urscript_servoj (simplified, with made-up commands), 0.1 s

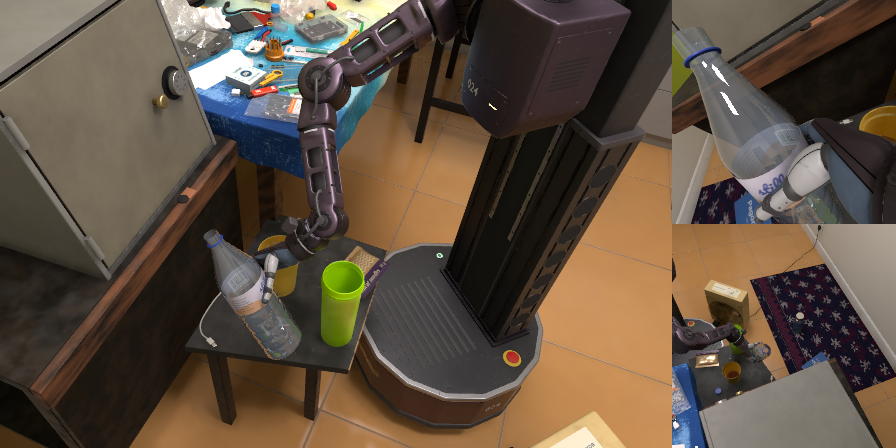R joints 61 12 -116 76 5 -63 -150, 562 16 194, 68 57 -46, 39 -81 -43, 77, tips 11 -6 104, 17 83 105, 4 83 105, -10 84 102, -23 80 90. Torso joints 571. Camera 698 609 1041, -31 -60 -73, -92 39 6
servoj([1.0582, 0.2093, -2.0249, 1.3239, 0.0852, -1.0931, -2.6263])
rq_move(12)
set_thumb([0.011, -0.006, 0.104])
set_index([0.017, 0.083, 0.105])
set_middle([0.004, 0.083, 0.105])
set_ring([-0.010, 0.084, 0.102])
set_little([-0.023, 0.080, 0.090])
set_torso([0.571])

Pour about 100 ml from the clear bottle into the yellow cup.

servoj([1.0672, 0.2320, -2.0811, 1.3408, -0.0465, -1.0706, -2.6255])
rq_move(59)
set_thumb([0.012, 0.009, 0.107])
set_index([0.017, 0.073, 0.106])
set_middle([0.004, 0.071, 0.104])
set_ring([-0.010, 0.083, 0.102])
